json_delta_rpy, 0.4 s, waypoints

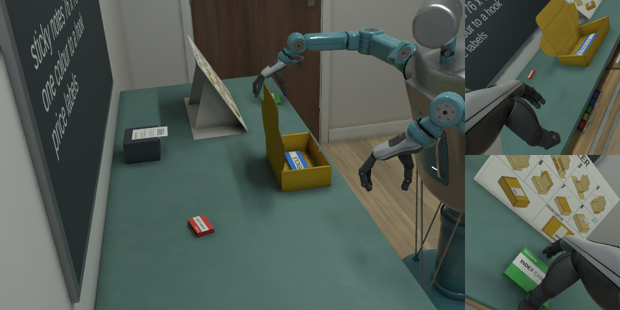R 542 -582 851, 2 -1 -100, 99 -13 2, 96, tips 15 -10 124, 21 105 125, 4 104 126. L 454 352 956, 0 0 -100, -94 34 0, 63, tips 15 -8 124, 21 -86 126, 4 -86 125. Base. Camera 903 1330 1582, -9 -89 -46, -99 13 -6

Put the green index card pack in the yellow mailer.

{"right": {"position": {"x": 0.3, "y": 0.3, "z": -18.3}, "rotation": {"roll": 0.0, "pitch": -0.1, "yaw": 0.0}, "thumb": {"thumb_x": 0.0, "thumb_y": 2.3, "thumb_z": 0.7}, "index": {"index_x": -0.1, "index_y": -0.5, "index_z": 0.2}, "middle": {"middle_x": 0.0, "middle_y": -0.9, "middle_z": 0.0}}, "left": {"thumb": {"thumb_x": -0.2, "thumb_y": 0.0, "thumb_z": 0.0}, "index": {"index_x": 0.0, "index_y": -0.7, "index_z": 0.0}, "middle": {"middle_x": 0.1, "middle_y": -0.5, "middle_z": 0.0}}}
